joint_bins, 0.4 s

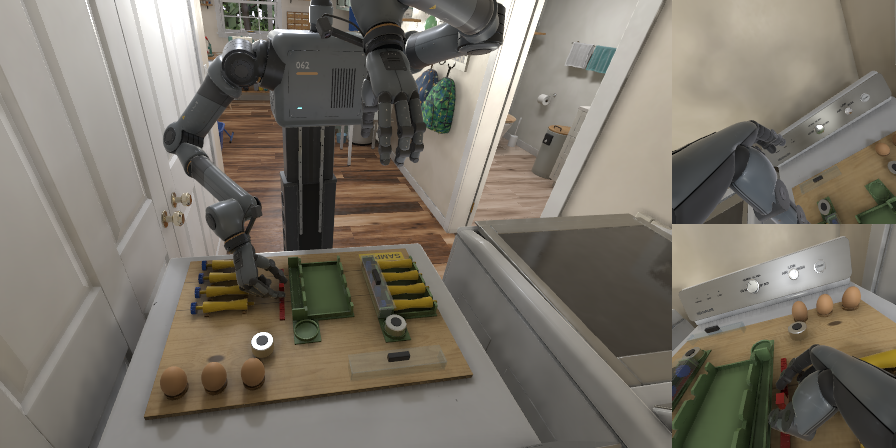R joints -13 43 -26 113 30 -33 76, 483 -196 955, 13 74 -66, 89 -38 -25, 15, tips 16 24 123, 25 67 125, 6 43 69, -13 41 62. L joints 102 42 -71 79 -106 82 -120, 605 -37 1359, 0 0 -100, -100 0 0, 96, tips 17 13 122, 29 -106 123, 6 -107 125, -18 -107 121. Torso joints 852. Base. Camera 1093 -257 1546, -80 25 -55, 27 96 5

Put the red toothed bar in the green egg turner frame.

132 126 126 139 102 96 135 37 128 128 128 128 128 128 128 128 130 128 128 129 128 128 128 128 128 128 128 255 128 128 128 128 128 128 128 128 128 128 128 128 128 128 128 128
